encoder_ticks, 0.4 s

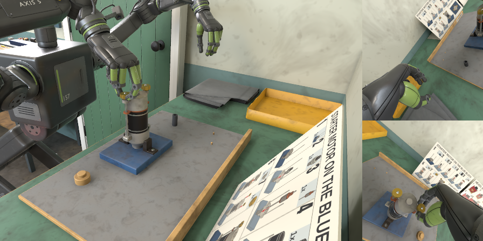R joints 145 51 -107 117 96 -92 77, 410 -213 205, 0 0 -100, 96 -27 0, 17, tips 15 32 124, 24 63 126, 6 66 125, -10 40 58, -21 39 53. L joints -41 138 62 76 129 -69 -10, 529 211 239, 0 0 -100, -76 65 0, 33, tips 15 -23 125, 24 -70 125, 6 -71 125, -10 -40 66, -22 -39 59. Torso joints 255. Base. Camera 678 -728 427, -21 87 -46, 96 26 5
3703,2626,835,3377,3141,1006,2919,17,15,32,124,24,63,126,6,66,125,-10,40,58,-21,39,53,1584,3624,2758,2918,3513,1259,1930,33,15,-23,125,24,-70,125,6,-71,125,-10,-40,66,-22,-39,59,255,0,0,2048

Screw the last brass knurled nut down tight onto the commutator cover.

3725,2521,784,3335,3167,896,3195,2,16,45,120,23,56,123,6,62,124,-11,42,56,-21,40,52,1585,3624,2758,2919,3513,1259,1931,32,15,-23,125,24,-70,125,6,-71,126,-10,-41,65,-21,-39,59,255,0,0,2048
